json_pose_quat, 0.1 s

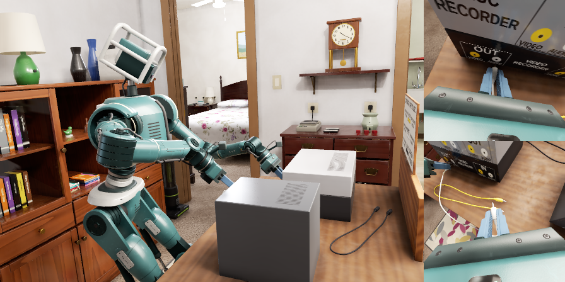R 433 -165 116, 64 30 -71, 42 -91 0, 11. L 624 138 37, 69 -19 -70, -27 -96 0, 11. Base. Camera 579 -1223 494, -19 96 -20, 98 18 -6
{"right": {"position": [0.433, -0.165, 0.116], "rotation": [0.083, -0.903, -0.200, -0.370], "gripper": 0.011}, "left": {"position": [0.624, 0.138, 0.037], "rotation": [0.054, 0.913, -0.123, 0.384], "gripper": 0.011}, "base": [0.000, 0.000, 0.000]}

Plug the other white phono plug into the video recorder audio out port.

{"right": {"gripper": 0.000}, "left": {"position": [0.633, 0.136, 0.038], "rotation": [0.054, 0.912, -0.123, 0.388], "gripper": 0.000}}
